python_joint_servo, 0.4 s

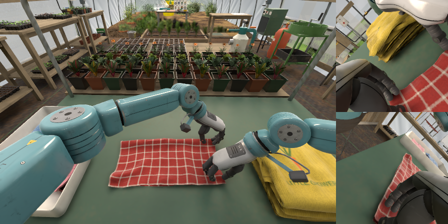R joints 100 62 -99 123 105 -47 -39, 411 -154 26, 0 3 -100, 0 100 3, 21, tips 15 29 125, 21 64 125, 4 65 125. L joints 94 -6 -87 55 100 -55 -36, 544 -154 26, 0 -2 -100, 0 100 -2, 20, tips 15 -29 124, 21 -64 125, 4 -64 125. Torso joints 190. Base. Head 0 40. Camera 205 0 451, 77 0 -64, 0 -100 0
right.servo_j([1.740, 1.077, -1.736, 2.144, 1.827, -0.823, -0.676])
right.gripper.move(0.021)
right.move_thumb(0.015, 0.029, 0.125)
right.move_index(0.021, 0.064, 0.125)
right.move_middle(0.004, 0.065, 0.125)
left.servo_j([1.634, -0.098, -1.510, 0.967, 1.746, -0.966, -0.626])
left.gripper.move(0.020)
left.move_thumb(0.015, -0.029, 0.124)
left.move_index(0.021, -0.064, 0.125)
left.move_middle(0.004, -0.064, 0.125)
torso.move(0.190)
base.move(0.000, 0.000, 0.000)
head.move(0.000, 0.699)

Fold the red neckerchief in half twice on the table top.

right.servo_j([1.722, 1.071, -1.743, 2.137, 1.812, -0.808, -0.681])
right.move_thumb(0.015, 0.029, 0.124)
left.servo_j([1.615, -0.102, -1.513, 0.955, 1.738, -0.957, -0.638])
left.move_thumb(0.015, -0.028, 0.124)
